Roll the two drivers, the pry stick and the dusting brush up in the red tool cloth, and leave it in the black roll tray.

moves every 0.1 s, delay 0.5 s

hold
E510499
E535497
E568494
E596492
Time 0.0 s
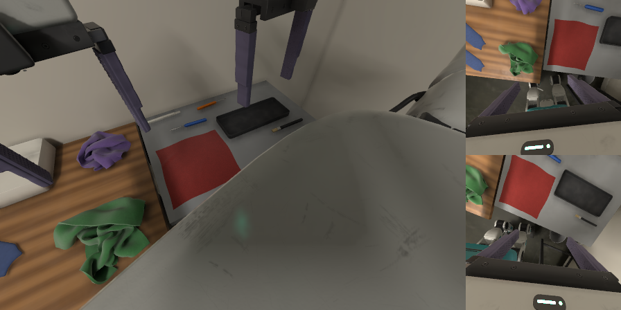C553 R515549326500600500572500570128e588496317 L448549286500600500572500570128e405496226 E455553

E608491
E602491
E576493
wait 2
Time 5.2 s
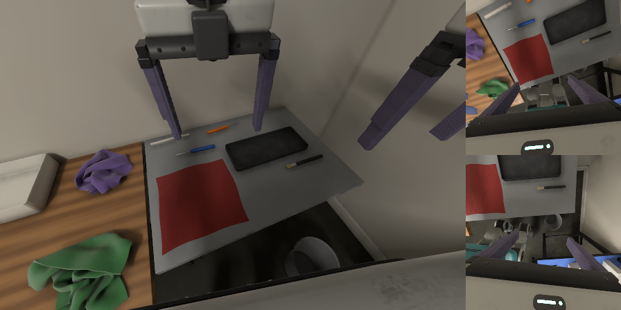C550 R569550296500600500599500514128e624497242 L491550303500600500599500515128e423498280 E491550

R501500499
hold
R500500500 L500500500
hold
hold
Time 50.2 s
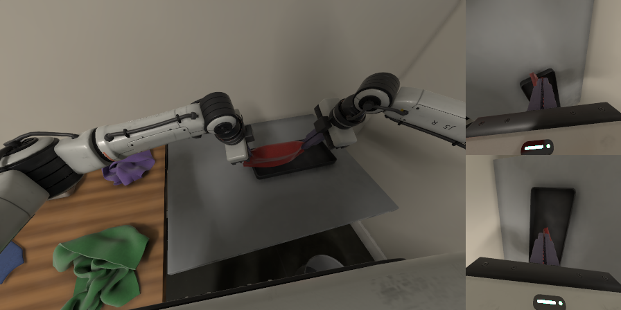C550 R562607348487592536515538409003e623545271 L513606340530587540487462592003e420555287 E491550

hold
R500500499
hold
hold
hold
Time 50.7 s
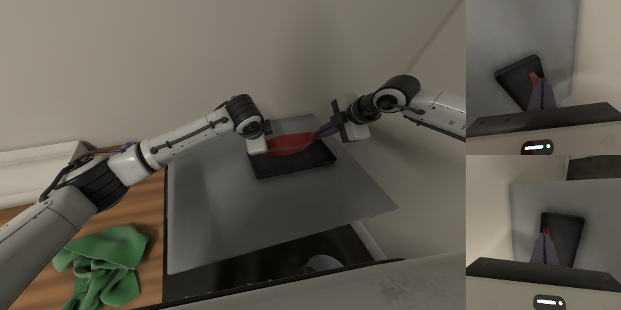C550 R574607358486588545514547413003e626544266 L525606350533581548486453587003e436565285 E491550

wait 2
R499510501 L500509501e502510495
R499519500 L500519500e504520490
R500520494 L502520494e505523488
R501515488 L503515488e504523487
R502513485 L504513485e504523486
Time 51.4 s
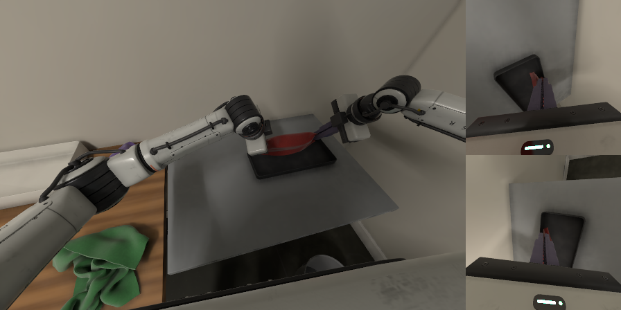C550 R574607358486588545514547413003e626544265 L525606350533581549486453587003e436566285 E491550

R502513485 L503513486e505522486
R502514486 L503514487e505521485
R501513489500500500513 L502513489500500500513e505519485
R501508493 L501507493
R501502498
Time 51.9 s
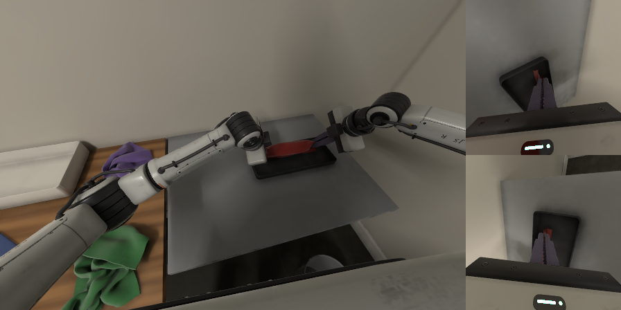C550 R574615355486588546514547413003e627545264 L526615347533581549486453587003e438575280 E491550

R502499500 L499500500
L498500500
R501499500
R501498499 L498498499
R503491495 L496492494e499505495
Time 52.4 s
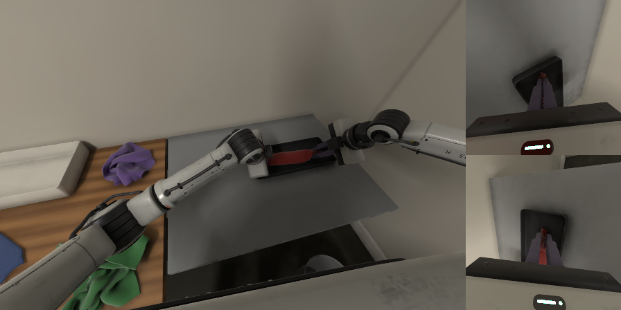C550 R575621349486588546514547413016e629545260 L527621341533581549486453587009e440585273 E491550

R505482491500500500514 L492484489500500500514e499509492
R507473487499500500500 L488476485499500500500
R509468486496500500500 L485470484497500500500
R513465489490500498500 L483466485490500498500
R517463493483500497530 L482464488482500497536
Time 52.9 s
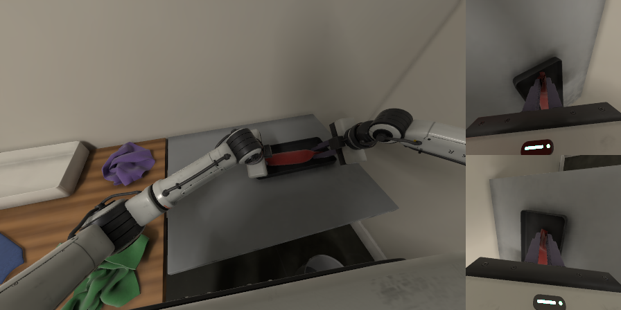C550 R576619348486588545514547413016e629544258 L525619340533581549486453587016e440586272 E491550

R518462496478500497500 L482462490477500497500
R518464497477500497500 L484463491477500497500
R511477497485499497500 L490476493486500498500
hold
L500499499499500500500
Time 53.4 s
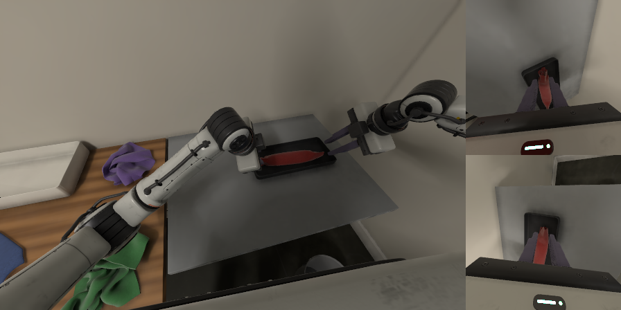C550 R581604342488592536514538409040e631539254 L518604333535584540485462591040e437586273 E491550

L500500500
hold
hold
hold
hold
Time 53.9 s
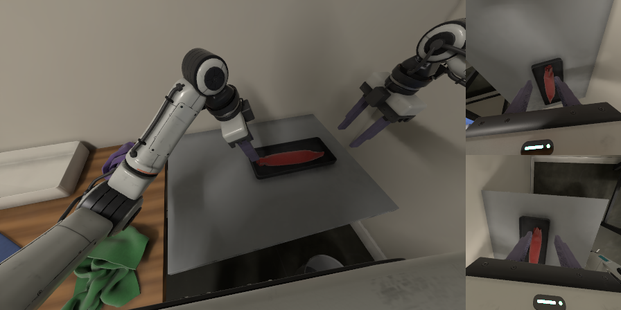C550 R587591341491599512516513402060e626540267 L512592330539591518484488598060e440576280 E491550

hold
hold
hold
hold
hold
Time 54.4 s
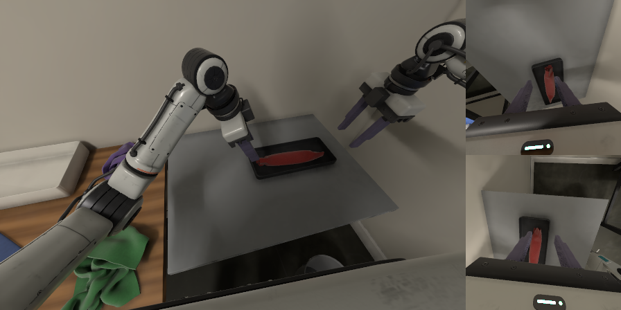C550 R587591341491599512516513402060e626540267 L512592330539591517484488598060e440576279 E491550

hold
hold
hold
hold
hold
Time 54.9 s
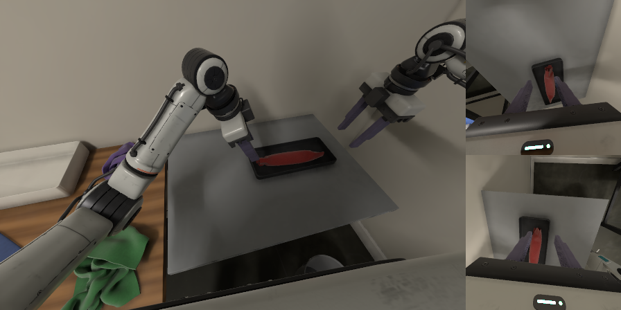C550 R587591341491599512516513402060e626540267 L512592330539591517484488598060e440576279 E491550

done
